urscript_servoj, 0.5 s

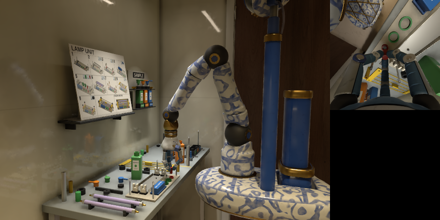R joints -59 17 -58 138 20 35 -21, 356 17 60, 0 -4 -100, 99 11 -1, 9, tips 0 -12 146, 11 6 146, -11 7 146. Torso joints 526. Base. Camera -36 1140 430, 35 -93 -8, -94 -35 0
servoj([-1.0227, 0.2905, -1.0104, 2.4010, 0.3538, 0.6154, -0.3706])
rq_move(239)
set_thumb([0.000, -0.012, 0.146])
set_index([0.011, 0.006, 0.146])
set_middle([-0.011, 0.007, 0.146])
set_torso([0.526])
set_base([0.000, 0.000, 0.0000])

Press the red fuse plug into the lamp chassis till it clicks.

servoj([-0.9786, 0.3100, -0.9753, 2.4117, 0.3943, 0.5927, -0.4110])
rq_move(255)
set_thumb([0.000, 0.005, 0.137])
set_index([-0.010, -0.006, 0.132])
set_middle([0.012, -0.007, 0.130])
set_base([0.000, 0.000, -0.0001])
